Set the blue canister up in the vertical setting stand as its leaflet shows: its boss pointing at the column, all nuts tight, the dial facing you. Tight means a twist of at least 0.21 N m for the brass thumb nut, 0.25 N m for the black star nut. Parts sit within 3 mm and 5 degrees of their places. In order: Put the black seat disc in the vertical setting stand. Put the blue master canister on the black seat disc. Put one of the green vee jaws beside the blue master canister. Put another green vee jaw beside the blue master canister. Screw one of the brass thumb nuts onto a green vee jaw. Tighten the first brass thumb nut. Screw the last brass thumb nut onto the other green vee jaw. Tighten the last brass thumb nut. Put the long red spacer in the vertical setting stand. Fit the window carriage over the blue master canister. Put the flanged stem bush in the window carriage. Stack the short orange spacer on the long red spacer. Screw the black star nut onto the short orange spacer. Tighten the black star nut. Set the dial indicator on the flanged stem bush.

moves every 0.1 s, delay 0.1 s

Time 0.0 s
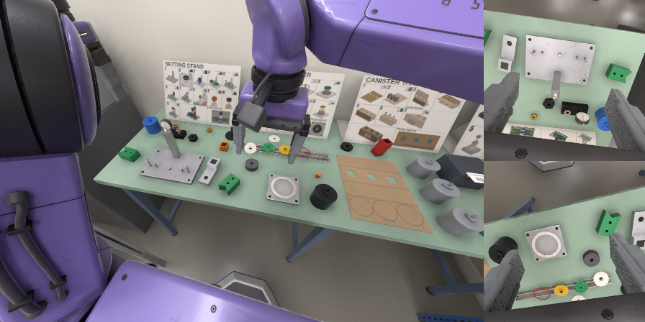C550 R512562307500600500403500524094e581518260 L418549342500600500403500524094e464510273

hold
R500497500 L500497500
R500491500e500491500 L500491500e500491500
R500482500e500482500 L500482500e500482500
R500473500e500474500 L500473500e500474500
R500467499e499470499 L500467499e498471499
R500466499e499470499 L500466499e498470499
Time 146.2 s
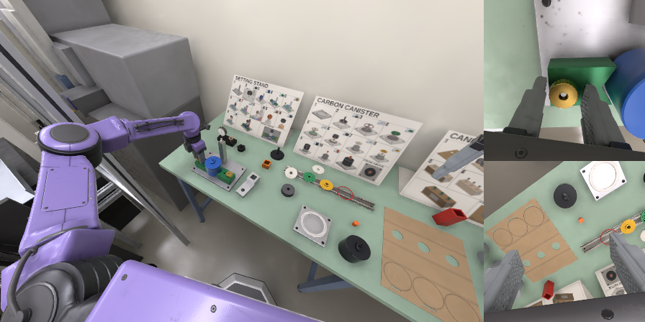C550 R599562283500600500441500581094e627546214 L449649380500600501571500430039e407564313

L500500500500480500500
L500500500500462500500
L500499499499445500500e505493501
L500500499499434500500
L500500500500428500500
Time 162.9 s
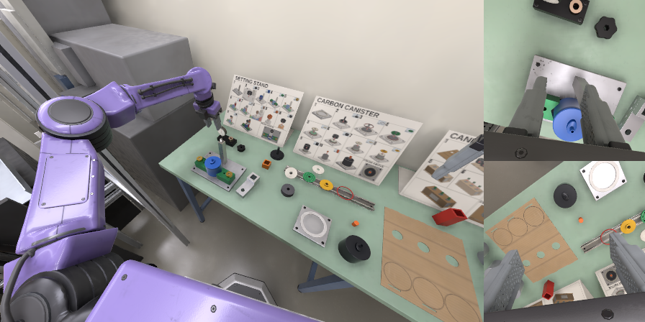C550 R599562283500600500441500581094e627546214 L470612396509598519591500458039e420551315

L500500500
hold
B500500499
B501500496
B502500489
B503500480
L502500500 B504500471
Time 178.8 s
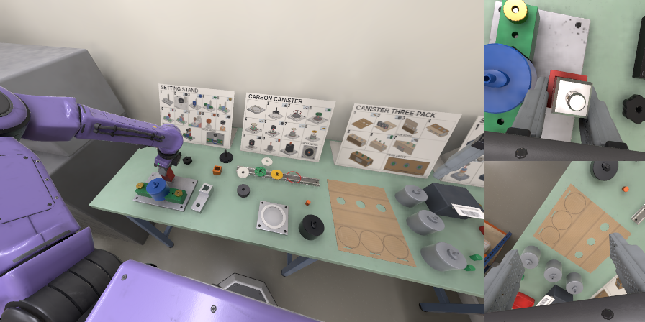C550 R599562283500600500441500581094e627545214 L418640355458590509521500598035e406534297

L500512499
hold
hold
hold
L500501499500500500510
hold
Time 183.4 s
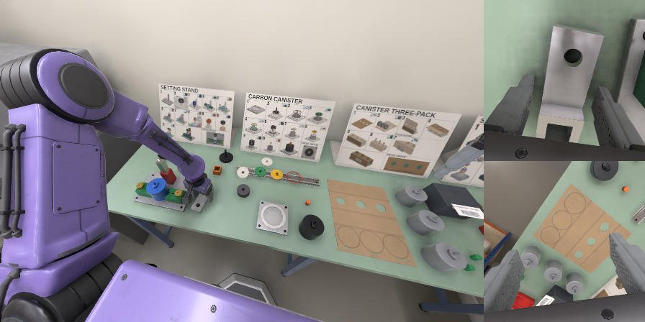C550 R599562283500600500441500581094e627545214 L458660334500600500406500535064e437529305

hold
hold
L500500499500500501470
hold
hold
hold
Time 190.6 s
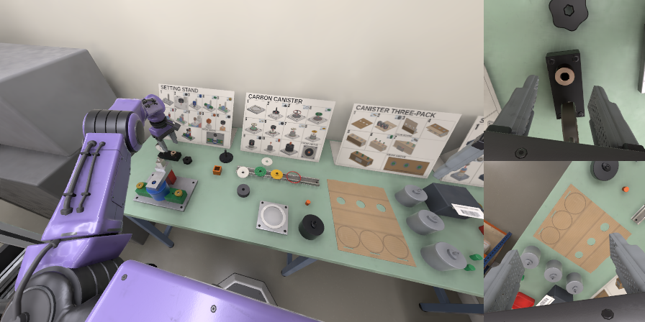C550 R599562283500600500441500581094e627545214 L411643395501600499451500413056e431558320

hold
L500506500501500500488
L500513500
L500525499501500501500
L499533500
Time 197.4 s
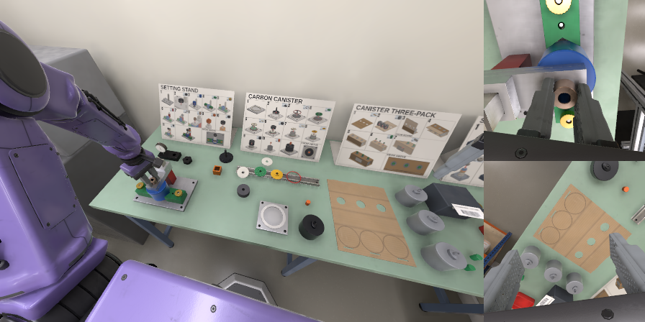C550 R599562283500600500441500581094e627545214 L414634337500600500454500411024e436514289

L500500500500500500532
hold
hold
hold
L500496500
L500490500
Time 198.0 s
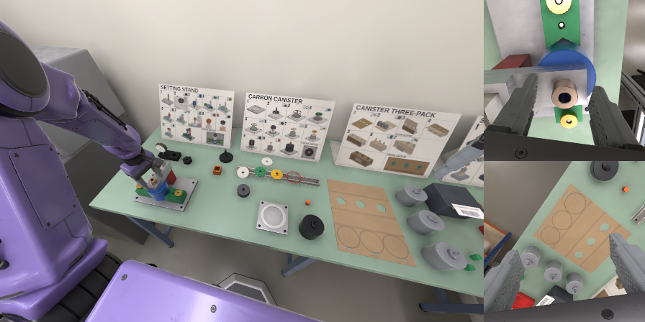C550 R599562283500600500441500581094e627545214 L414634337500600500454500411056e436514289

L505478500500502500500
L514466501500506500500
L529466502500514500500
L547479504500524500500
L561497507500531500500
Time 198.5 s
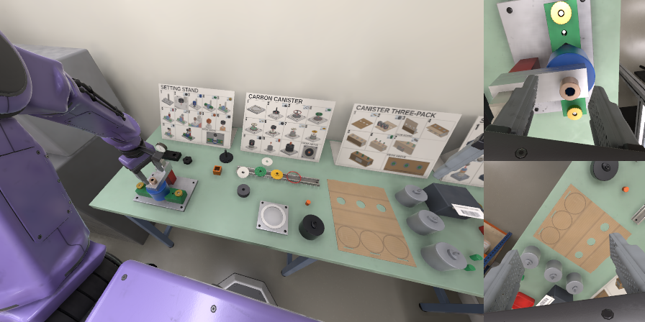C550 R599562283500600500441500581094e627545214 L419624338500600500447500415056e440511283

L568510510500535500500
L569518515500537500500
L567521521500538500500
L563522530500539499500
L557522540500539499500
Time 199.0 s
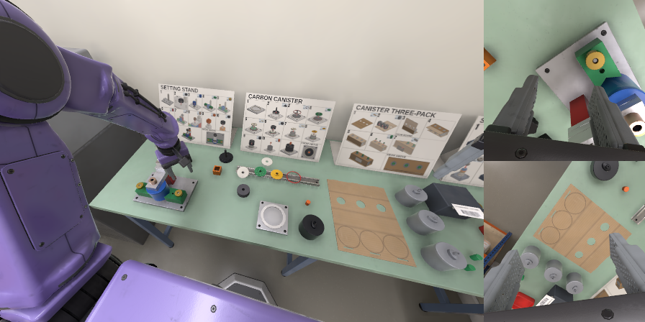C550 R599562283500600500441500581094e627545214 L445628343499600500413499450056e447512284

L551522548500538499500
L546522554500537499500
L541526555500535499500
L536531551501531499500
L527533539501524499500
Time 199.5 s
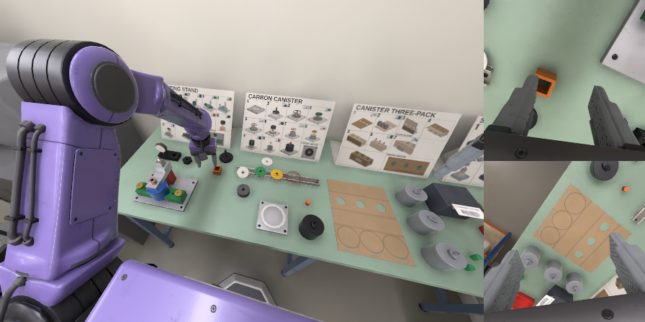C550 R599562283500600500441500581094e627545214 L465637362499600499400499500056e451524301

L516530524501515499500
L507522512
L502513504
L500506501
L499502500501500500500
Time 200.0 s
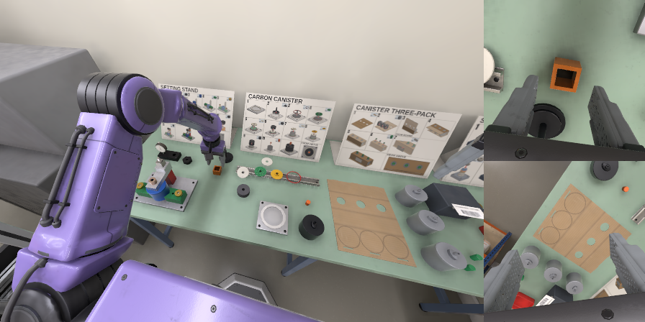C550 R599562283500600500441500581094e627545214 L470647371500600499401500517056e453536310

hold
hold
L500507501
L499515501
L499527501
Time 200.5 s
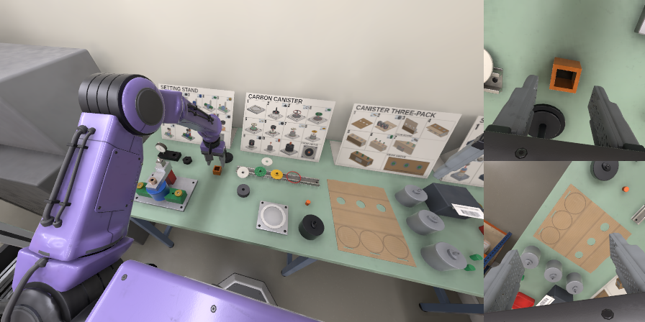C550 R599562283500600500441500581094e627545214 L470648371500600500401500517056e453537310

L499535501
L499535501
L500529501
L500518500
hold
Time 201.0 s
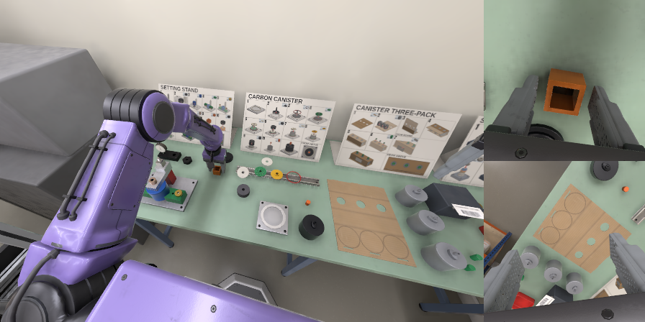C550 R599562283500600500441500581094e627545214 L470660371500600500401500517056e454544314

hold
hold
hold
L500500500500500500469
hold
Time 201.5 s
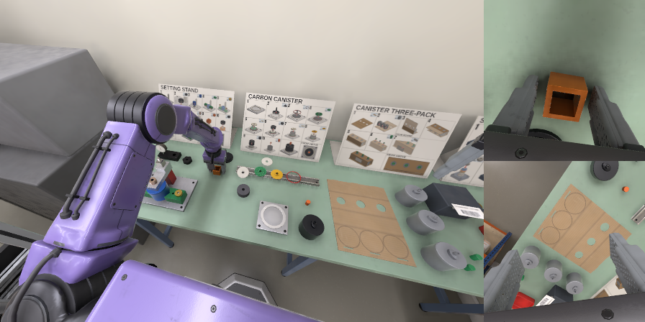C550 R599562283500600500441500581094e627545214 L470662371500600500401500517054e454546315

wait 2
L500499500
L500493500
L499485500
L498469499
L494454498
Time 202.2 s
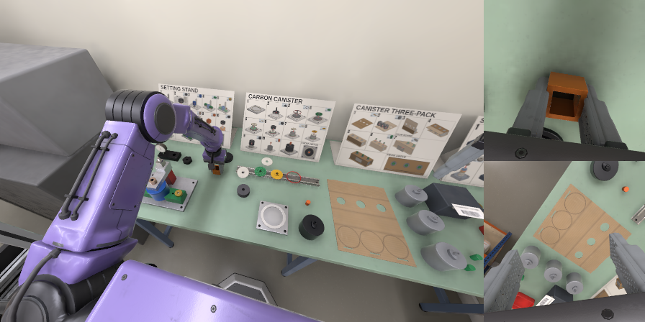C550 R599562283500600500441500581094e627545214 L470660371500600500401500517035e454545315

L487442496
L479438493
L468440490
L459444487499501501500
L450451484
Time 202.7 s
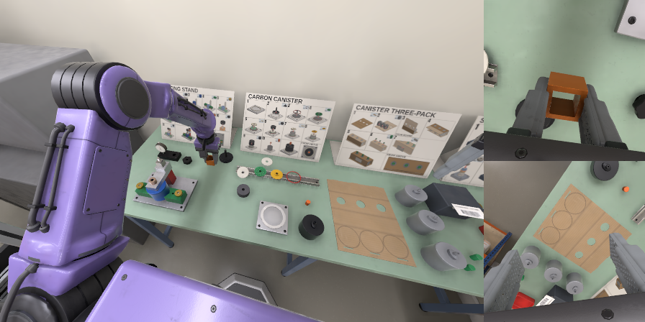C550 R599562283500600500441500581094e627545214 L464639369500600501401500517035e449530306

L444457483
L441461482499502500500
L440462481
L439463481
L439465481
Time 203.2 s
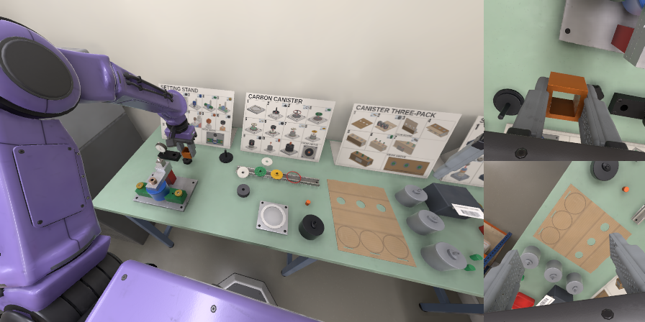C550 R599562283500600500441500581094e627545214 L445623364500600500402500519035e435518294

L440470482500501501500
L444477483500502501500
L459491487
L476504492
L490508497
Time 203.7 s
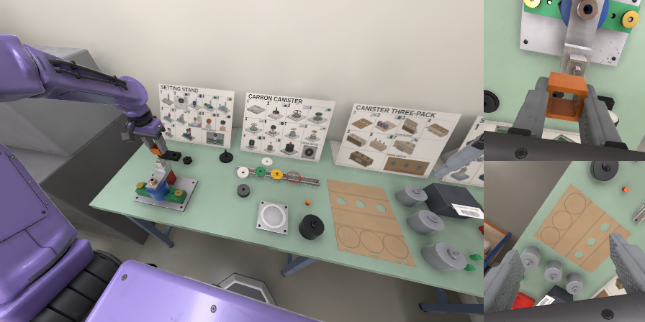C550 R599562283500600500441500581094e627545214 L421610356500600501402500521035e423513283

hold
hold
L500501500
hold
hold
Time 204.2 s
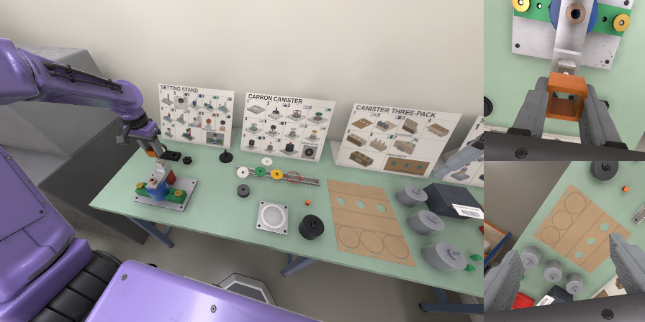C550 R599562283500600500441500581094e627545214 L418612355499600500402499521035e422514283

L499506500
L499513500
L499521499
L499524499
L500522499500500499500
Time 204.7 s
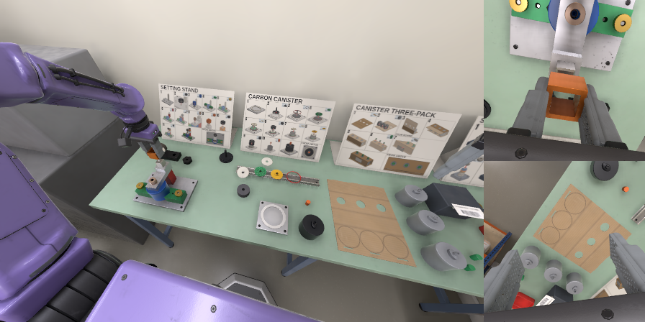C550 R599562283500600500441500581094e627545214 L418616355499600500402499521035e422515285

L500518499
L500518500
L500520500
L500520499
L500517499
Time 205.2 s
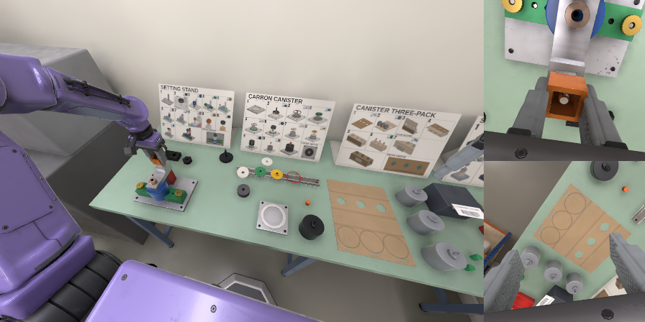C550 R599562283500600500441500581094e627545214 L418624355500600500402500521035e421518289

L500511499
hold
hold
hold
L500500499499500500500
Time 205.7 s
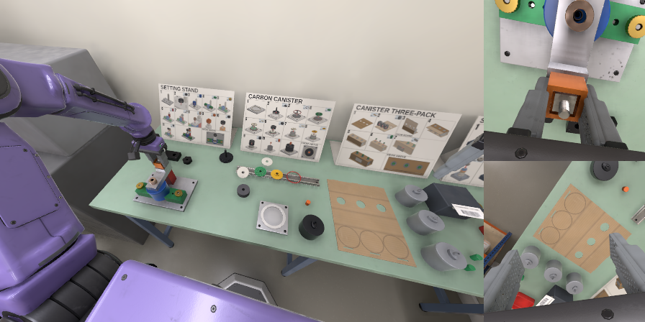C550 R599562283500600500441500581094e627545214 L418629355500600501402500521035e421519291

hold
hold
hold
L500501499500500500534
hold
hold
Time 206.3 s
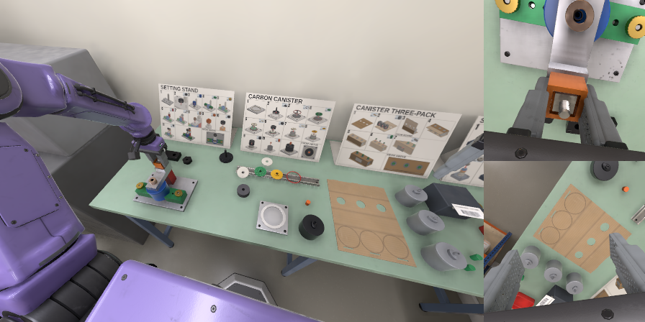C550 R599562283500600500441500581094e627545214 L418628355500600500402500521035e421519291

hold
L500496501
L500491501
L500479501
L500465500
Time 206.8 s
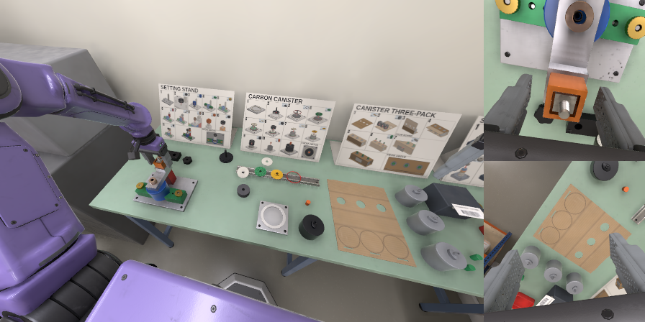C550 R599562283500600500441500581094e627545214 L418628355500600500402500521069e421519291

L503463508500495500500
L508472522500486500500
L513493537499478500500
L517513548499472500500
L519528553499470500500
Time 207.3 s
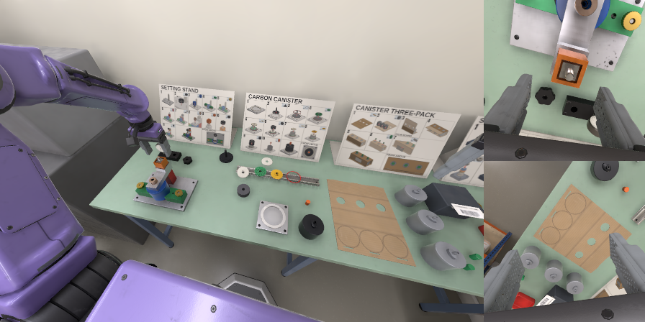C549 R599562283500600500441500581094e627545215 L420617361500600500400500509069e425517291

L520536555500468500500
L519540552501469500500
L517544547501471500500
L514549537501478500500
L509553524501485500500
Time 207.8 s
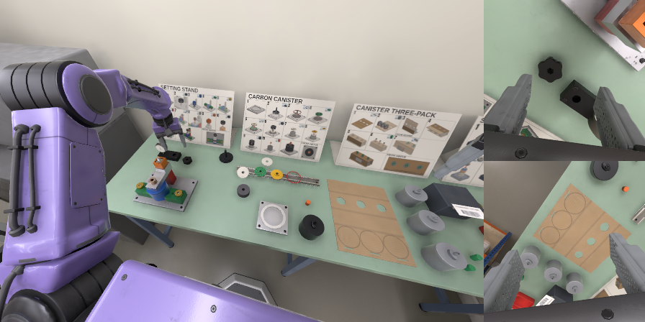C550 R599562283500600500441500581094e627545214 L426628379500600499404499471069e435534309

L504550512
L501539505
L500526501
hold
hold
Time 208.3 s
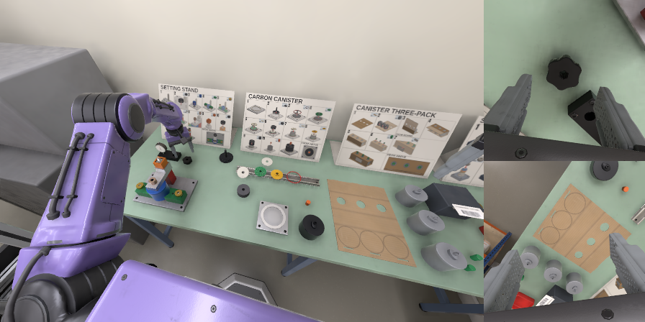C550 R599562283500600500441500581094e627545214 L429647387500600499410499455069e437548317

hold
hold
hold
L500506500
L500513500
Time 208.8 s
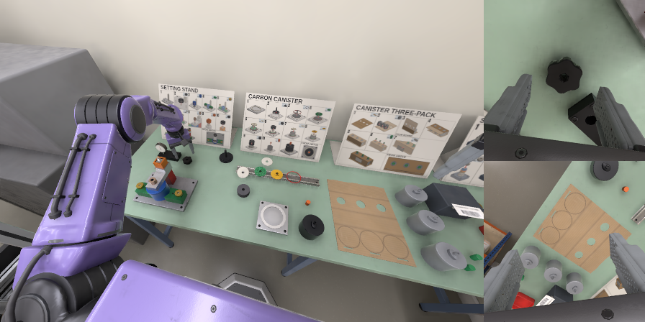C550 R599562283500600500441500581094e627545214 L429649387500600499410500456069e437549317

L500525500501501500500
L500533500
L500533500
L500527500
L500516500
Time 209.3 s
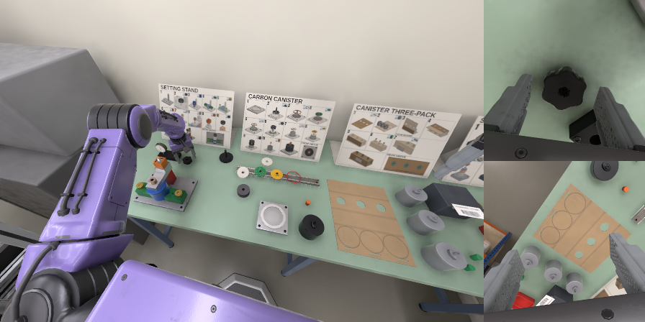C550 R599562283500600500441500581094e627545214 L429659387500600500410500456069e437554319

L500508500
hold
hold
hold
L500500500500500500470
hold
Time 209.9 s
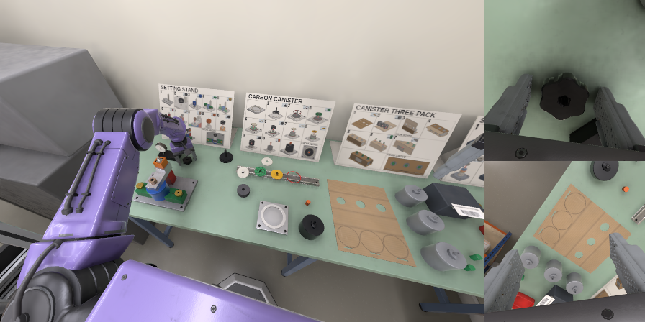C550 R599562283500600500441500581094e627545214 L429662388500600500410500456069e437557320

hold
hold
L500499500
L500494500
L500486500
L500471499500499500500
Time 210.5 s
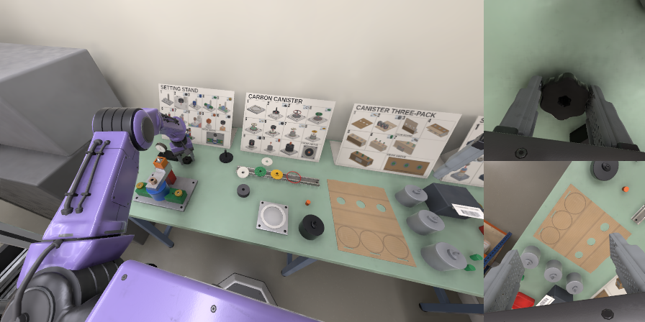C550 R599562283500600500441500581094e627545214 L429661387500600500410500456049e437557320

L500458497500498500500
L499445494500495500500
L497438490500490500500
L494436484499483500500
L492438477499477500500
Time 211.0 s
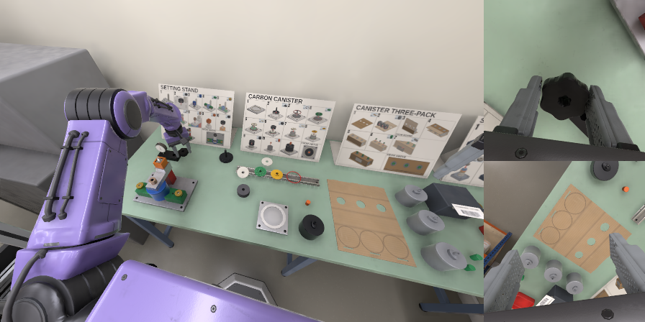C550 R599562283500600500441500581094e627545214 L429643386500600501413500450049e437545316

L490445472499472500500
L488451468499468500500
L488455467499466500500
L488457467499466500500
L488458467499466499500
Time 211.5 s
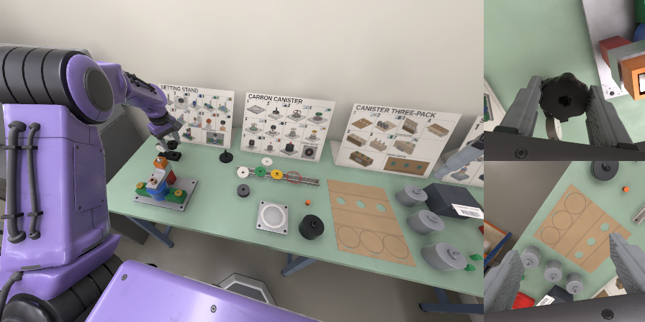C550 R599562283500600500441500581094e627545214 L425624376500600501436500423049e439527304

L488458466499465499500
L488459466499465499500
L488460467499466500500
L489467468499467500500
L490476472500471500500
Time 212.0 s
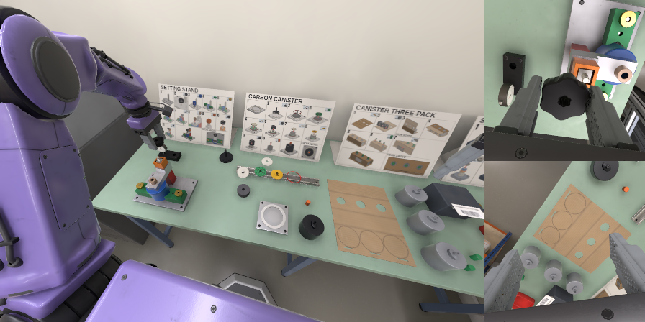C550 R599562283500600500441500581094e627545214 L420606361500600500482500402049e444515291

L493492480500479500500
L496504489
L498508496499495500500
hold
hold
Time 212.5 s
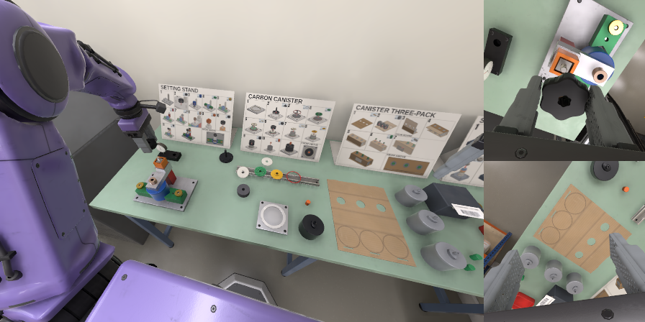C550 R599562283500600500441500581094e627545214 L418603355500600500505500400049e447512285

hold
hold
L500505499
L500512500
L500524500
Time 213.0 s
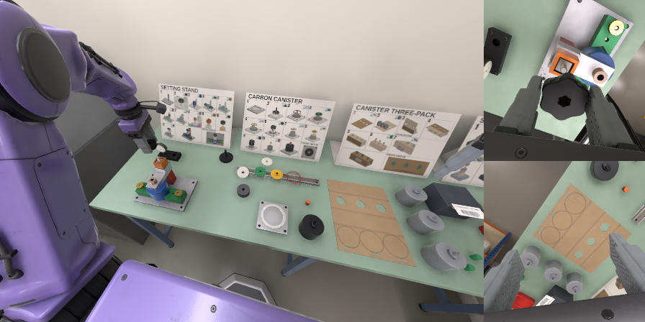C550 R599562283500600500441500581094e627545214 L418604355500600500505500400049e447512286

L500532500
L500533500
L500528500
L500521500
L500516500
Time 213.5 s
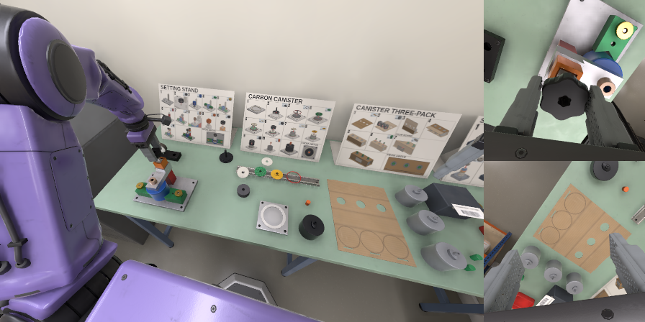C550 R599562283500600500441500581094e627545214 L418616355500600500505500400049e446515290

L500512500
L500510500
L500507500
hold
hold
